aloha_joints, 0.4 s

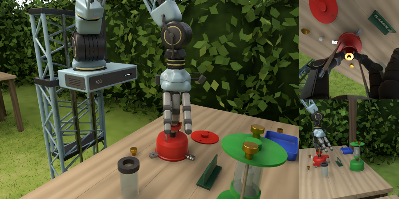R joints 28 26 23 126 -18 31 65, 564 -73 140, -1 1 -100, 55 -83 -1, 25, tips 0 -25 176, 30 125 157, 0 23 179, -30 124 157. Torso joints 569. Camera 876 -686 426, -53 79 -31, 83 56 0
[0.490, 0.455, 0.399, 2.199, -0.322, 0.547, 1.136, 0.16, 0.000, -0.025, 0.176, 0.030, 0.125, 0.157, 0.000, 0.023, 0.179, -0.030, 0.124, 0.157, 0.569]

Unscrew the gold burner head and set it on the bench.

[0.503, 0.460, 0.414, 2.197, -0.335, 0.554, 1.087, 0.04, 0.000, 0.001, 0.164, 0.030, 0.118, 0.163, 0.000, -0.017, 0.158, -0.030, 0.117, 0.163, 0.569]
